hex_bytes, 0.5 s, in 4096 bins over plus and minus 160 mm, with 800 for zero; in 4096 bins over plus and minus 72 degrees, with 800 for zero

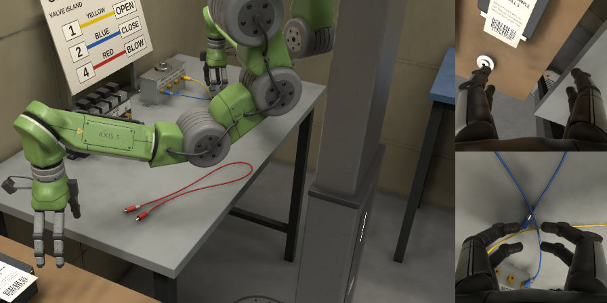R -18 783 1693, -1 100 0, 25 0 -97, 28, tips 19 -22 131, 18 22 131, -18 22 131, -18 -22 131. L -316 730 851, 0 100 0, -2 0 100, 126, tips 18 74 147, 18 -74 147, -18 -74 147, -18 74 147. Base. Camera 836, 2 52 85, 100 -3 0

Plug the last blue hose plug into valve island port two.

8E67898DE805803718C6A8008008008008008008008008008008008007FB8007FD800800800000800800800800800800800800800800800800800800800
